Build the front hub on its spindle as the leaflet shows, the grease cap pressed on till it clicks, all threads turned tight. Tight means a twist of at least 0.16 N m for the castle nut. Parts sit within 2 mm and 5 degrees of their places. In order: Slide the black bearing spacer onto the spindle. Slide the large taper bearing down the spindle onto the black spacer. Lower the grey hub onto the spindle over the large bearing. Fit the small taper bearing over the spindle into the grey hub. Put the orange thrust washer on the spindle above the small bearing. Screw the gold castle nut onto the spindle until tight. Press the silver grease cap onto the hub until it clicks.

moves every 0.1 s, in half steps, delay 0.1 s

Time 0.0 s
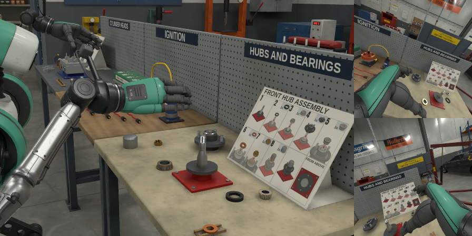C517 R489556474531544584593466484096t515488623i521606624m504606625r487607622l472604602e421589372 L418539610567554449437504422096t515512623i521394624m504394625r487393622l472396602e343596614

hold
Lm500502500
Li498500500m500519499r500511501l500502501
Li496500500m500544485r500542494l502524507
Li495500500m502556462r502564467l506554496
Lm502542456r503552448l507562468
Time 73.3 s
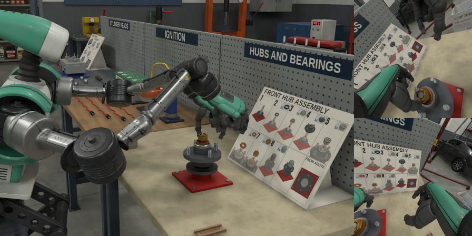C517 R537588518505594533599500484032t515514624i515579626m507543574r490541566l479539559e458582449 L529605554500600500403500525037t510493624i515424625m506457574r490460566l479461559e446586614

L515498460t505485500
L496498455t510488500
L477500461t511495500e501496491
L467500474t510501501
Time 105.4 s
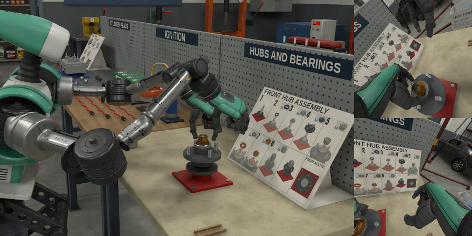C517 R537588518505594533599500484032t515514624i515579626m507543574r490541566l479539559e458582449 L523606555500600501403500525027t515483625i514424626m506457574r490460566l479461559e445586619

L540496500
L534498483
L524500472
L510500462t504495500
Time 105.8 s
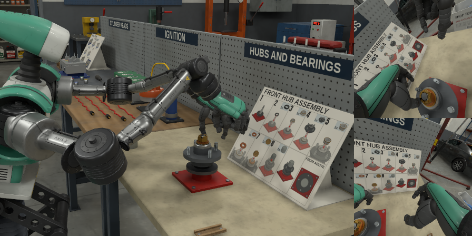C517 R537588518505594533599500484032t515514624i515579626m507543574r490541566l479539559e458582449 L531605555499600501403499525030t511485624i514424626m506457574r490460566l479461559e446583614

L496500459t506498500
L478500463t508500500
L464500471t512503501
L455500482t517506502
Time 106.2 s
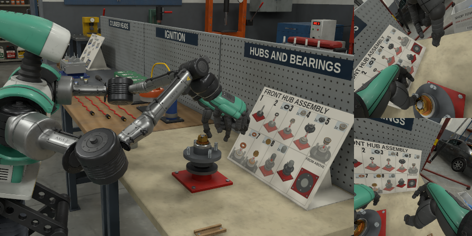C517 R537589518505594533599501484032t515514624i515579626m507543574r490541566l479539559e458582449 L531606550500600501403499525019t502474622i514424626m506457574r490460566l479461559e447583610

L452500492t519512503
L457500505t523519504
L464500513t524528505
L481504518t522534506
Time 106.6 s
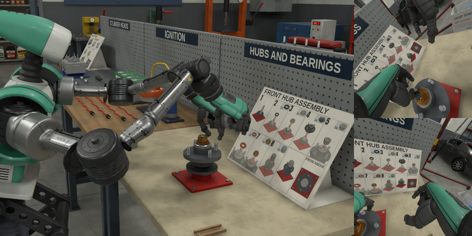C517 R538589518505594533599501484032t515514624i515579626m507543574r490541566l479539559e458582449 L526605553501600501403501525004t507460618i514424626m506457574r490460566l479461559e446585615

L497508516t523540505e497500514
L509508507t520545504
L518508498t516548502
L516510479t513546499
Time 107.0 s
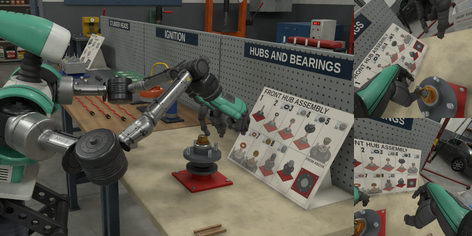C517 R537589518505594533599501484032t515514624i515579626m507543574r490541566l479539559e458582449 L529604557500600501403500524015t522470622i514424626m506457574r490460566l479461559e446584617

L512508464t512539496
L499502451t513528495
L482502447t512520496
L465500451t515513497
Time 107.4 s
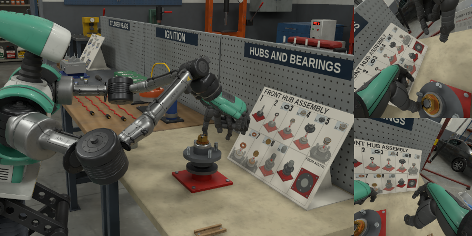C517 R538589518505594533599501484032t515514624i515579626m507543574r490541566l479539559e458582449 L533606554499600501403499525043t509498624i514424626m506457574r490460566l479461559e447582611

L452502458t521510498
L447502473t520509499
L445502484t523510500
L452500498t525514500
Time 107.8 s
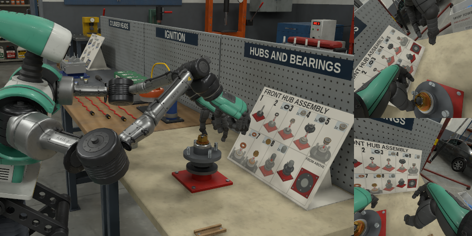C517 R538589518505594533599501484032t515514624i515579626m507543574r490541566l479539559e458582449 L529606551500600501404500526028t497483621i514424626m506457574r490460566l479461559e447584612

L463502509t525516501
L491500522t520503500
L518502532t500489501
L534502522t494486502
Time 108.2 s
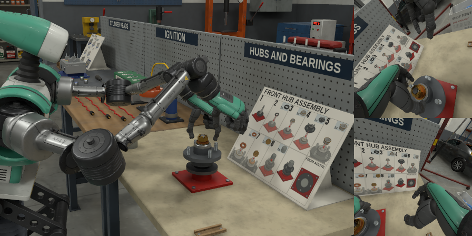C517 R536588517505594534599500484032t515514624i515579626m507543574r490541566l479539559e458582449 L524606553500600501403500525042t523497622i514424626m506457574r490460566l479461559e445586617

L536500506t493488502
L531498486t496492501
L524498472t499490500
L510500462t502490500e506484470
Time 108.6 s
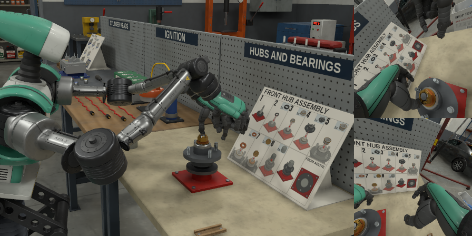C517 R537588518505594533599500484032t515514624i515579626m507543574r490541566l479539559e458582449 L531606555499600501403499525033t512488624i514424626m506457574r490460566l479461559e446584614

L496500459t505491500
L478500463t510493500
L467500468t515494500
L458500477t519496501
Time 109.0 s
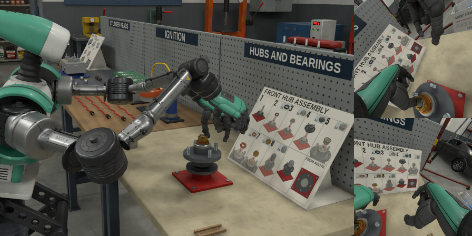C517 R537588518505594533599500484032t515514624i515579626m507543574r490541566l479539559e458582449 L530606551500600501403500525022t500478622i514424626m506457574r490460566l479461559e447582611

L453502489t520503502
L458502503t523511504
L468502512t524519505
L485500516t525527507
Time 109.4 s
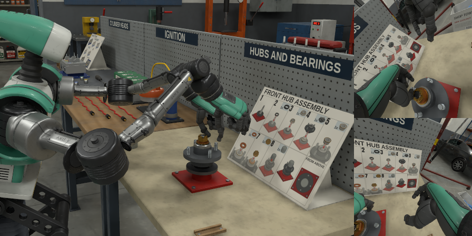C517 R538589518505594533599501484032t515514624i515579626m507543574r490541566l479539559e458582449 L526606553501600501403500525003t505458618i514424626m506457574r490460566l479461559e446585616

L499502515t523533507
L513506506t522537505
L521508494t518539503
L522510479t515536500
